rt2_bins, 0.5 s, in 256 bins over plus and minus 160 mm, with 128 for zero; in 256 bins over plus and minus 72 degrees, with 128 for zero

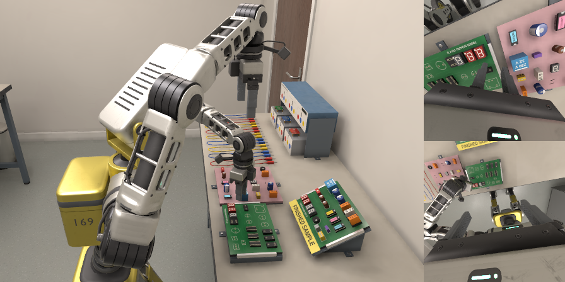R 337 52 477, 0 0 -100, 0 -100 0, 110. L 382 234 61, 0 0 -100, 57 82 0, 31. Base. Camera 149 -753 793, 11 88 -46, 99 -12 1

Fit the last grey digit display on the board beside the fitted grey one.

0 128 128 128 128 128 128 0 153 173 128 128 128 210 177 128 128 128
